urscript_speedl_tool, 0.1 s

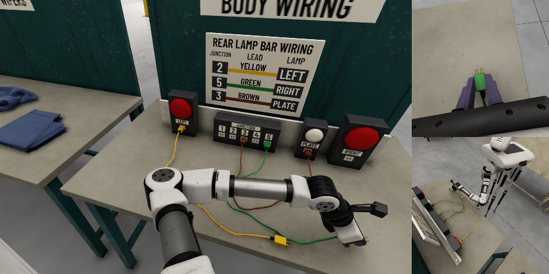R 412 554 265, 67 74 -9, -12 -1 -99, 21. Base. Camera 604, 0 62 79, 100 0 0

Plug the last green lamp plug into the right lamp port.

speedl(in_tool([0.111, -0.110, -0.041, 0.46, 0.00, -0.52]), a=5)
rq_move(255)
set_base([0.000, 0.000, 0.00])
